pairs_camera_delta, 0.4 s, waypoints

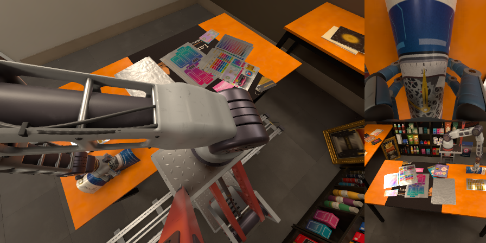R -379 246 652, 0 40 92, -59 -74 32, 71, tips 19 -44 146, 18 42 147, -18 42 147, -18 -42 147. Base. Camera 725, 0 -40 -92

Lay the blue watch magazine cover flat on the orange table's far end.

position x=+0 y=-1 z=-2 rotation rx=-0.1 ry=-0.2 rz=-0.3 grip=+37 thumb thumb_x=+0 thumb_y=-27 thumb_z=-2 index index_x=+0 index_y=+28 index_z=-2 middle middle_x=+0 middle_y=+28 middle_z=-2 ring ring_x=+0 ring_y=-28 ring_z=-2 | base forward=+0 left=+1 turn_left=+0.0
